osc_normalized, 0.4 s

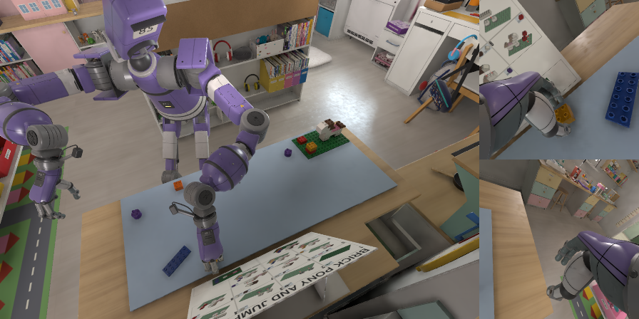R 556 -180 161, 0 0 -100, 95 -30 0, 51, tips 14 14 124, 23 80 126, 7 80 125, -10 40 66. L 660 265 35, 0 0 -100, -96 -28 0, 43, tips 15 -18 125, 24 -77 125, 6 -77 125, -10 -41 66. Base. Camera 861 402 753, -64 -7 -77, -4 100 -5

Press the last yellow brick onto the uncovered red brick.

[0.000, 0.000, 0.000, 0.000, 0.000, 0.000, -0.07, 0.000, 0.000, 0.000, 0.000, 0.000, 0.000, 0.000, 0.000, 0.000, 0.000, 0.000, 0.000, 0.001, 0.001, -0.046, 0.000, 0.000, 0.000, 0.40, 0.001, -0.035, 0.000, 0.000, 0.038, 0.000, 0.000, 0.038, 0.000, 0.000, 0.000, 0.000, 0.000, 0.000, 0.000]
